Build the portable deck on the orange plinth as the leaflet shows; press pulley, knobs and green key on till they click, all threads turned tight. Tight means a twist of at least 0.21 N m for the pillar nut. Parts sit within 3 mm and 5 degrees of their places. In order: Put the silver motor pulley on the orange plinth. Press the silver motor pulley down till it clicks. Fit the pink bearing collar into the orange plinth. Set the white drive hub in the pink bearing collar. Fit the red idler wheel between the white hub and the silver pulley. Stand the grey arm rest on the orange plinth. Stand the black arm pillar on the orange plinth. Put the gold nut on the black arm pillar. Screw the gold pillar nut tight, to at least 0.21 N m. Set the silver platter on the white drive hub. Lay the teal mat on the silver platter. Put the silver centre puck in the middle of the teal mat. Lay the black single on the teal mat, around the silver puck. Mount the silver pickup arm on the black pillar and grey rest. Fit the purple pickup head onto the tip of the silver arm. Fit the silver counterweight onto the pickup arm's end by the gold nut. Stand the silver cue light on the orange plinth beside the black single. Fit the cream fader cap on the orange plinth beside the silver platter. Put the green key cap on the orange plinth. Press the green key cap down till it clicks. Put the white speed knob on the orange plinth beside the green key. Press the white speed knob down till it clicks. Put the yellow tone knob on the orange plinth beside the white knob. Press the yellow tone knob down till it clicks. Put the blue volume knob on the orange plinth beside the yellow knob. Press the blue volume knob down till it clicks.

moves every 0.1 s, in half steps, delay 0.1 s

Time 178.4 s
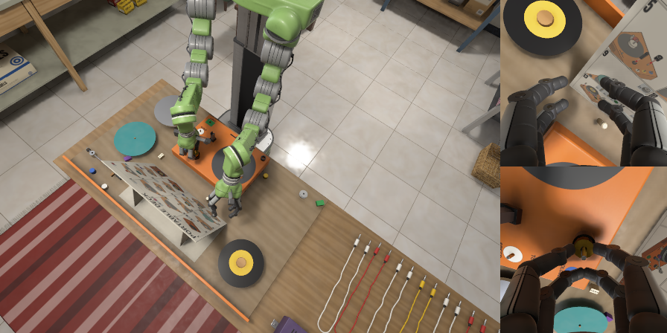C564 R462754391500600500474500403019t518483646i518518646m482505641r482495641e466719463 L498747325484587453401483502042t518529646i518471646m482470647r482530647e528734416

R506498508501530499500i499455471e500494503 Le499502499
R506498508500534500500i499455471e500492506 Le497504497
R506498508500534500500i499455471e499496504
R506498508499532499500i499455471e500496503 Le497502497
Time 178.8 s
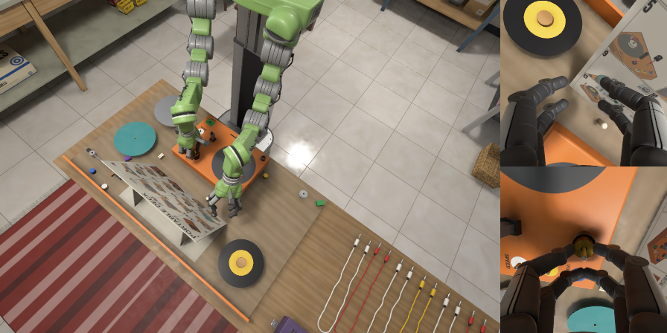C564 R462754392500600500456500410020t518483646i518519646m482505641r482495641e466718464 L498747324484587453401483502042t518529646i518471646m482470647r482530647e528734416

R506498506499520499500i499455471
Ri499455471
Ri498455471
R503498503501502499500i498455471
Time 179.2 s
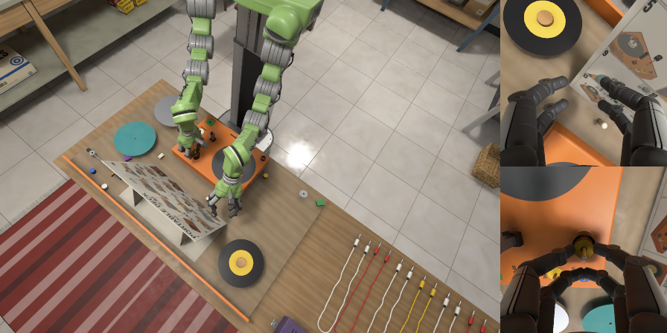C564 R463754392500600499444500417020t518483646i518519646m482505641r482495641e467718465 L498747325484587453401483502042t518529646i518471646m482470647r482530647e528734416

Ri498455471
Ri498455471
R500498503500500500500i498455471
Ri498455471
